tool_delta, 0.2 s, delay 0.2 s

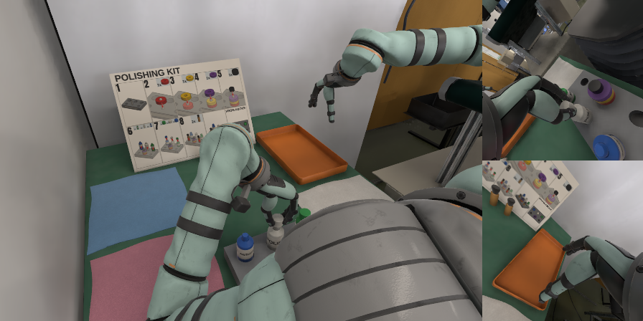R 215 322 683, 0 100 0, -30 0 95, 81, tips 13 -10 103, 18 89 104, 3 90 105. L 75 418 386, 0 100 0, -96 0 -27, 13, tips 15 -25 104, 18 -51 105, 4 -52 105. Base. Camera 532, 0 58 82, 100 0 0

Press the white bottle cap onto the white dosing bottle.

R500500500500500500500 L499500503500500500487t501476490i499515493m500509496
